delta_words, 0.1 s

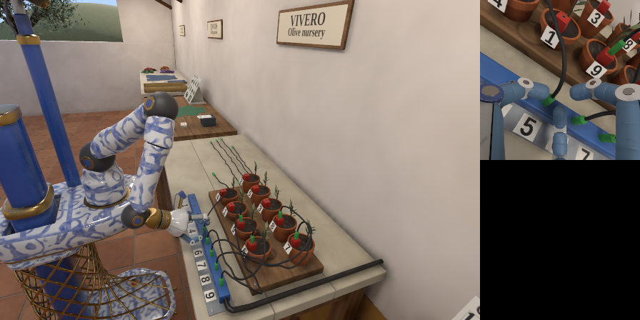R -106 608 685, 75 50 43, 49 1 -87, 27, tips 0 -23 133, 19 11 132, -17 10 132. Base. Camera 680, 1 45 89, 100 -3 0

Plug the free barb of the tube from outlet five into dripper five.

R left 12 up 16 near 9 tipaway 0 open 4t500500499i502501501m498501501 B500500500
